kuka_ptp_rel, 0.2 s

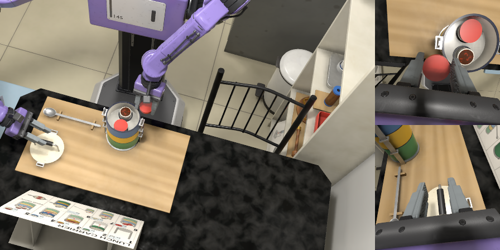R joints 74 61 81 82 128 66 -114, 532 -225 875, 4 81 -59, 100 -5 0, 38. L joints 154 12 34 135 103 35 68, 383 100 967, 26 -3 -97, -15 -99 -1, 48. Torso joints 765. Base. Camera 1149 201 2426, -45 3 -89, -18 98 12

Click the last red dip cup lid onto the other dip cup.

R: PTP_REL {A1 0.02, A2 -0.01, A3 -0.03, A4 0.14, A5 -0.05, A6 -0.17, A7 0.18}
L: PTP_REL {A1 -2.41, A2 -5.26, A3 3.67, A4 -4.65, A5 1.74, A6 1.02, A7 3.94}
L: GRIP(41.8)
